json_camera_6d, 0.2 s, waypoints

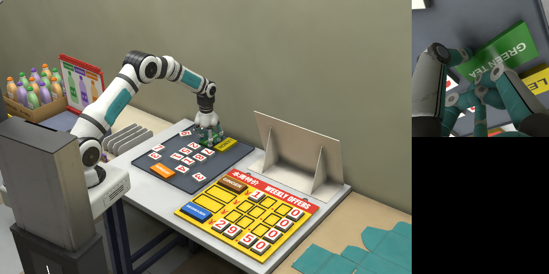R 7 15 2184, 3 85 52, 76 32 -57, 53, tips 0 -31 148, -14 4 118, 21 29 148, -21 29 148, 20 7 91. Base. Camera 1173, -4 -85 -52
{"arm": {"position": [0.007, 0.015, 2.184], "rotation": [0.650, -0.415, 0.636, 0.759, 0.320, -0.567], "gripper": 0.053, "thumb": [0.000, -0.031, 0.148], "index": [-0.014, 0.004, 0.118], "middle": [0.021, 0.029, 0.148], "ring": [-0.021, 0.029, 0.148], "little": [0.020, 0.007, 0.091]}, "base": [0.000, 0.000, 0.000]}

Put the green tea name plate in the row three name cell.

{"arm": {"position": [0.006, -0.001, 2.164], "rotation": [0.617, -0.427, 0.661, 0.786, 0.301, -0.540], "gripper": 0.037, "thumb": [0.000, -0.015, 0.141], "index": [-0.017, 0.006, 0.113], "middle": [0.014, 0.017, 0.143], "ring": [-0.012, 0.016, 0.142], "little": [0.020, 0.007, 0.093]}, "base": [0.000, 0.000, 0.000]}
